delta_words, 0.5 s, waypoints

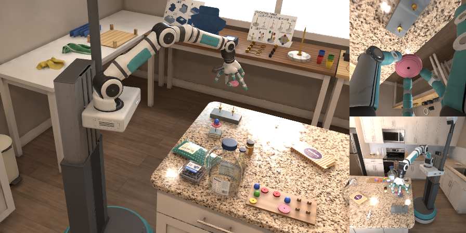R 385 953 1947, 30 94 14, 62 -30 72, 47, tips 0 -31 147, 103 -34 136, 20 26 146, -18 25 146, -104 -34 136. Base. Camera 1204, 2 52 85, 100 -4 0

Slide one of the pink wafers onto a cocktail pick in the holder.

R left 59 down 83 away 26 tipnear 6 cw 13 tipleft 18 close 3t500501499i500500500m499499499r501499499l500500500 B500500500
